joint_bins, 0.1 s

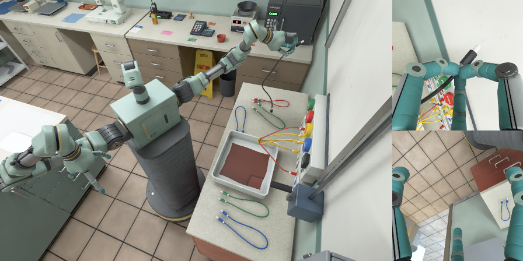R joints 165 69 -109 123 -108 160 117, 218 -344 441, 0 0 -100, 57 82 0, 142, tips 0 -82 147, 71 41 147, -71 41 147. L joints 117 87 -59 105 99 -142 -89, 337 700 538, 51 73 -46, 28 37 89, 1, tips 0 10 131, 8 0 135, -8 0 135. Torso joints 434. Base. Camera 768 -232 1132, -50 35 -79, 65 76 -8

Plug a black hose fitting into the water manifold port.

128 128 128 128 128 128 128 255 128 128 128 128 128 128 128 128 128 137 127 122 121 165 102 145 2 128 128 128 128 128 128 128 128 128 128 128 128 128
